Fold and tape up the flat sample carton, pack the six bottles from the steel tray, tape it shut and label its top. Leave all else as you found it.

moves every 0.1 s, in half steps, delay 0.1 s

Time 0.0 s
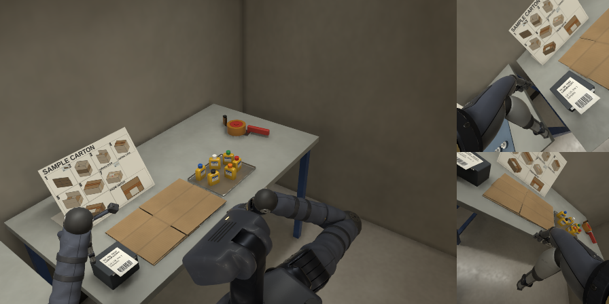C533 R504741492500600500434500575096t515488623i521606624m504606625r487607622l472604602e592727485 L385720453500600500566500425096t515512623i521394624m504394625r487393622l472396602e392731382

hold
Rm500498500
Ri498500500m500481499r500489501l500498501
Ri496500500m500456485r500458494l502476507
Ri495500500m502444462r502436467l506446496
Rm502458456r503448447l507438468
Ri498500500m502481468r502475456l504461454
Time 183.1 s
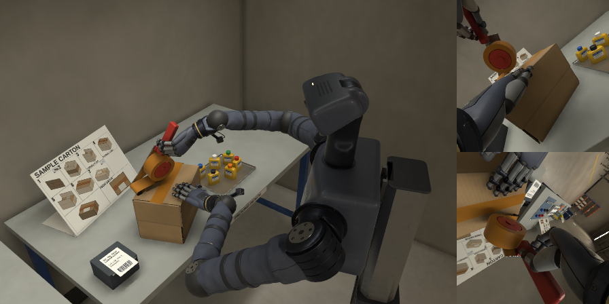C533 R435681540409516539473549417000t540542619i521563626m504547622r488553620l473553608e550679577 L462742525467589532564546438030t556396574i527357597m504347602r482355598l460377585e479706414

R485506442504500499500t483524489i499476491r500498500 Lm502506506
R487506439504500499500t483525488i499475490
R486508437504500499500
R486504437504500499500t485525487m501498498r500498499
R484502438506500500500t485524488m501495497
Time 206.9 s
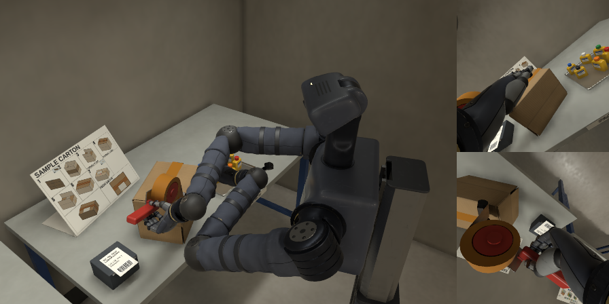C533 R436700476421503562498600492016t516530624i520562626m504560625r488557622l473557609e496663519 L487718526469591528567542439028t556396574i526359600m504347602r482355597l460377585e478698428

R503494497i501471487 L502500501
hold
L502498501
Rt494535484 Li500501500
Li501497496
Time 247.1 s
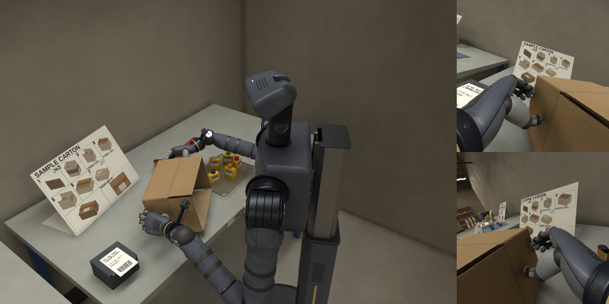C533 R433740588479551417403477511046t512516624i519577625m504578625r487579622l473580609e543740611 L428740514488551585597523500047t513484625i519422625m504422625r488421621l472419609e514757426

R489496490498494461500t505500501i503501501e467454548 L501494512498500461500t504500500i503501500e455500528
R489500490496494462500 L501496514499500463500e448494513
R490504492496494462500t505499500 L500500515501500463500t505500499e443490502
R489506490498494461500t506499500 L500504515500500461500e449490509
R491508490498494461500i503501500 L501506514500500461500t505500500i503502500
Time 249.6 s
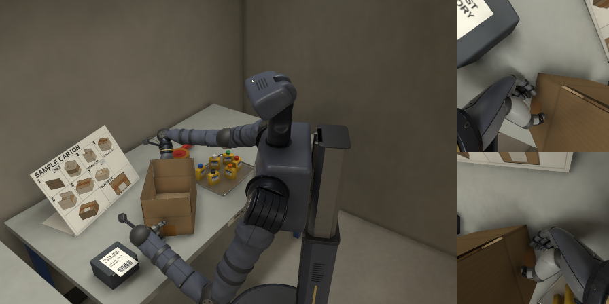C533 R426761593549527417454589502049t519515624i522579626m504578625r487579622l473580609e491718613 L429761515542527587546411506046t519484625i522424625m504422625r488421621l472419609e485750431

R501492504 L501492498i499499500
R501456518 L498456484
R502424532502500501500t499500500 L494416468t500503500i500496500m500497501r500497500l500497500
R505432536508496506500 L487406458495504512500
R506458533511494512500t499499500i500501500m500501501r500501500l500501500 L480418455490508525500t500504500i500496500m500497500r500497500l500497500
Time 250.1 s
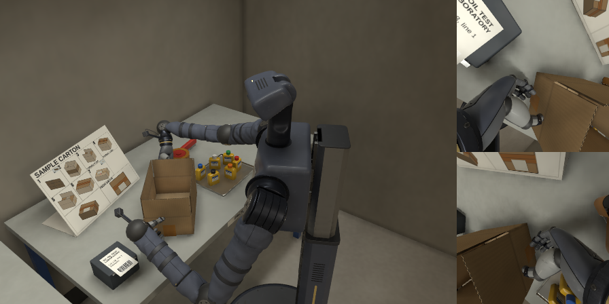C533 R426751597549529418453588503047t515516625i521578626m504578625r487579622l473580609e492714615 L428749510542528586547412506049t515485625i521421626m504421625r488420621l472418609e482748429

R508474531514492515500 L473426451486510533500t500505500i500496500m500496500r500496500l500496500
R507480529517492516500m500501500 L468428446486512533500r500497500l500497500
R508484531517492516500 L467428444486512533500t500506500i500494500m500494500r500494500l501496500
R510484532517492516500t500499500i500501500m500501500r500501500l500501500 L468428446486510534500t500503500i500497500m500497500r500497500e462448456
R510486532517492516500m500501500 L470430448486510534500t500507500i500494500m500494500r500494500l500495499e465446453
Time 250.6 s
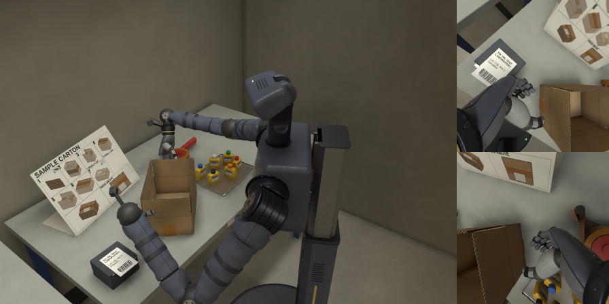C533 R428745606549547427441580512049t515515625i521579626m504579625r487579622l473581609e497710621 L420731496538551577571431511062t515492625i521414626m504414626r488414622l472412609e471738421

R511486534517492516500t500498500m500502500l500501500 L472430445486510534500t500505500l500496499
R511486534517494516500m500501500l500501500 L473428441486510534500r500496500
R509484535517494516500 L475426440488508536500
R510484532517492516500 L477426440491506537500
R510486532517492516500 L478428439491508537500
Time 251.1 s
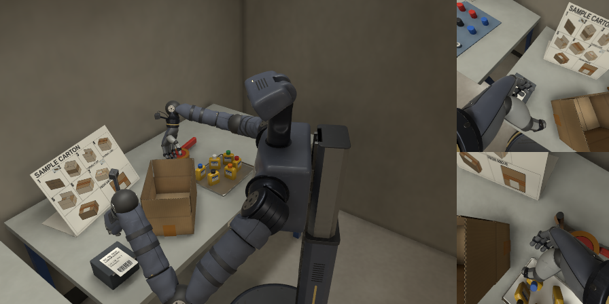C533 R431742616545565438428567519052t515513625i521580626m504580625r487580622l473583609e504708626 L412712480523570567590459511072t515497625i521410626m504410626r487409622l473409608e464725409

R511486534517492516500 L480432439490508535500
R511486534515492517500 L486434444490508535500
R511486534517492516500 L491434449488506536500
R513486534517492516500e534482518 L496434452487506536500
R510484532517492516500e535480518 L501436454484506535500
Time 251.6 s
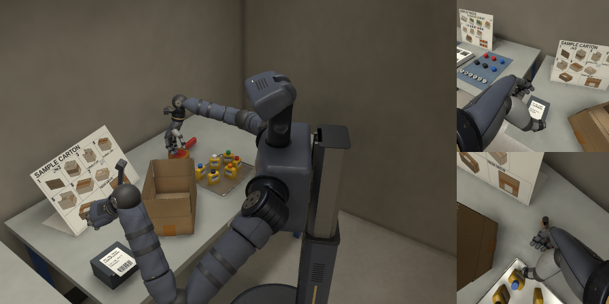C533 R433739626538580453418552522052t515513625i521580626m504580626r487580622l473583609e512705631 L408694465502581559599493507072t515497625i521410626m504410626r487409622l473409608e465716399

R510486532517492516500 L506440459482506534500
R510488532517492516500 L509440463482506534500
R513486534517494516500 L514442466481506532500
R513486534517494516500 L518444466482506534500
R513486534517492516500 L521446468482506534500
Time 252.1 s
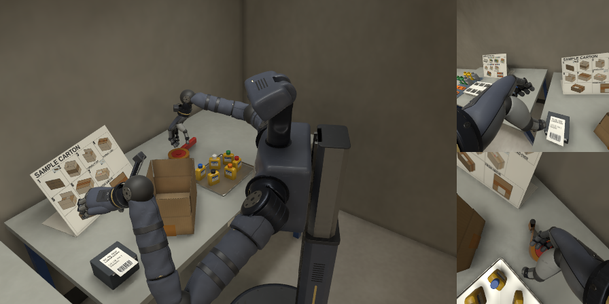C533 R436736635527591468409535523052t515513625i521580626m504580626r487580622l473583609e521700635 L409678454478587545597524500072t515497625i521410626m504410626r487409622l473409608e467708391

R510486532517492516500 L522450472484506533500
R510488532517492516500 L521454476484506535500
R513488534517492516500 L523456478484506535500
R513488534517492516500 L525454475486506534500
R513488534517494516500 L525452475486506534500
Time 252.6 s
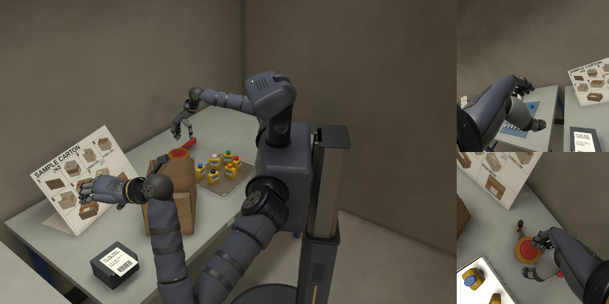C533 R438733645515598485404518520052t515513625i521580626m504580626r487580622l473583609e532694638 L414665446453582533584553489072t515497625i521410626m504410626r487409622l473409608e473704384

R513488534515494517500 L525454477486504534500
R513488534515492517500 L525454477486504534500e517514494
R510488532517492516500 L523458478486506533500
R507494519 L513474484491504521500
R503498505
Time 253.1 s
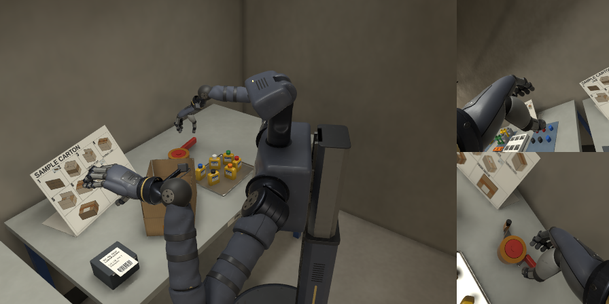C533 R441730654500600500401500515052t515513625i521580626m504580626r487580622l473583609e543682640 L419652440431568526563574477072t515497625i521410626m504410626r487409622l473409608e479706381

R498500500500500500500 L498500500
L499500502500500500500
B499500501
R502500500 L502500500 B493500509
B482500525
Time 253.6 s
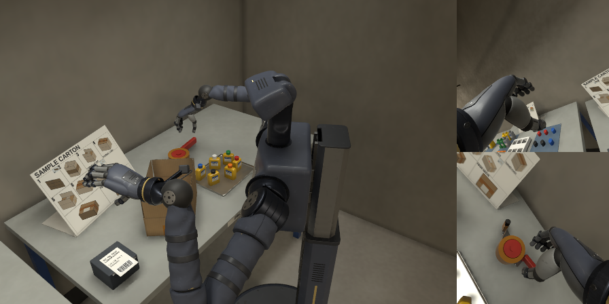C533 R441730654500600500401500515052t515513625i521580626m504580626r487580622l473583609e543681640 L420652439430567526562575477072t515497625i521410626m504410626r487409622l473409608e479707381

R503498497 L505498497 B470499542
R505494495 L511496493 B460498556
B454497565
R501498498 B451497567
B452497564
